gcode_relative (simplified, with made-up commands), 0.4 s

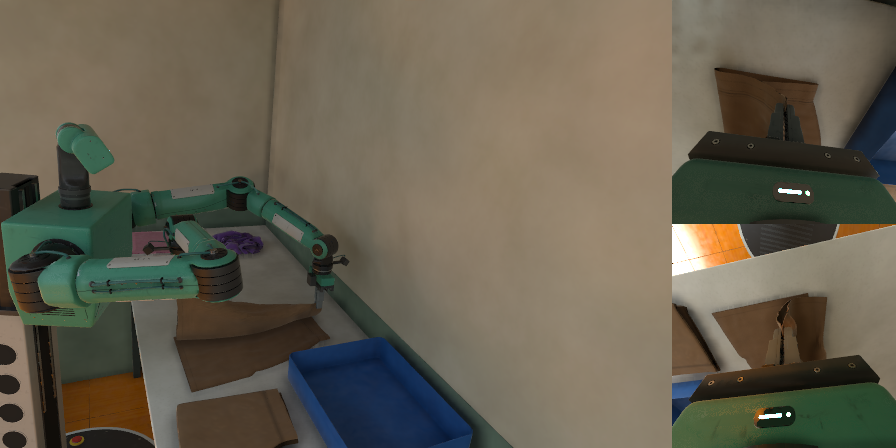R 322 37 189, 0 -1 -100, -35 94 -1, 3. L 742 171 104, 0 0 -100, 34 -94 0, 4. Base. Camera 585 -1276 889, 12 94 -32, 99 -9 11

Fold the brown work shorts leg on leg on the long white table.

T1 G91 G1 X0.7 Y-1.6 Z-0.2 A0.0 B0.0 C0.0 S5.5
T2 G91 G1 X0.7 Y-1.4 Z-0.3 A0.0 B0.0 C0.0 S5.9
M100 (base) 0.1 -0.3 0.0
